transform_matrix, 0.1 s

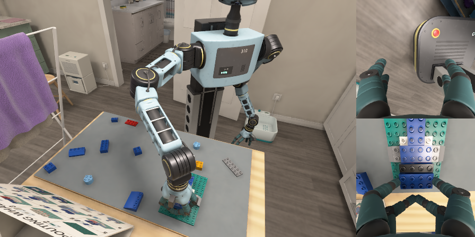R 545 -432 892, 0 0 -100, 66 75 0, 56, tips 18 -35 130, 19 38 131, -19 5 124, -19 -5 124. L 59 268 469, 0 -17 -98, 0 -98 17, 112, tips 19 66 131, 19 -66 131, -19 -66 131, -19 66 131. Base. Camera 828 -550 1499, -73 29 -62, 35 94 3
right matrix: -0.754 0.657 0.001 0.545 0.657 0.754 0.000 -0.432 0.000 0.000 -1.000 0.892; gripper: 0.056; thumb: 0.018 -0.035 0.130; index: 0.019 0.038 0.131; middle: -0.019 0.005 0.124; ring: -0.019 -0.005 0.124
left matrix: 1.000 0.002 -0.002 0.059 0.002 -0.985 -0.175 0.268 -0.003 0.175 -0.985 0.469; gripper: 0.112; thumb: 0.019 0.066 0.131; index: 0.019 -0.066 0.131; middle: -0.019 -0.066 0.131; ring: -0.019 0.066 0.131
base: 0.000 0.000 0.000

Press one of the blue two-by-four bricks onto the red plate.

right matrix: -0.754 0.657 0.000 0.545 0.657 0.754 0.001 -0.431 0.001 0.000 -1.000 0.889; gripper: 0.042; thumb: 0.018 0.000 0.119; index: 0.019 -0.014 0.108; middle: -0.019 -0.011 0.114; ring: -0.019 0.010 0.114
left matrix: 1.000 0.002 -0.001 0.059 0.002 -0.985 -0.174 0.268 -0.002 0.174 -0.985 0.469
